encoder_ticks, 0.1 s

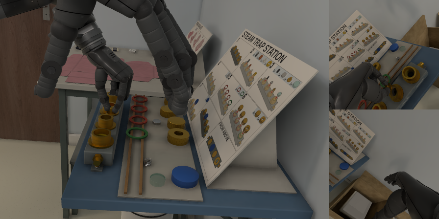R joints 106 60 -55 99 -101 104 -147, 472 -340 283, 0 0 -100, 100 0 0, 96, tips 15 -12 123, 21 106 124, 4 106 125, -13 107 122, -28 104 102. L joints 116 35 -103 117 71 -64 69, 466 53 87, 0 0 -100, -94 35 0, 0, tips 15 -35 124, 16 -55 126, 6 -45 65, -10 -42 58, -22 -41 52. Torso joints 247. Base. Camera 478 -603 386, 15 90 -41, 99 -12 11
3253,2735,1426,3176,904,3233,381,96,15,-12,123,21,106,124,4,106,125,-13,107,122,-28,104,102,3366,2448,874,3380,2852,1315,2829,0,15,-35,124,16,-55,126,6,-45,65,-10,-42,58,-22,-41,52,247,0,0,2048

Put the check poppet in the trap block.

3252,2735,1425,3175,903,3232,381,96,15,-12,123,21,106,124,4,106,125,-13,107,122,-28,104,102,3366,2452,873,3416,2835,1294,2873,0,16,-42,122,17,-47,123,6,-45,64,-11,-42,58,-21,-40,53,247,0,0,2048
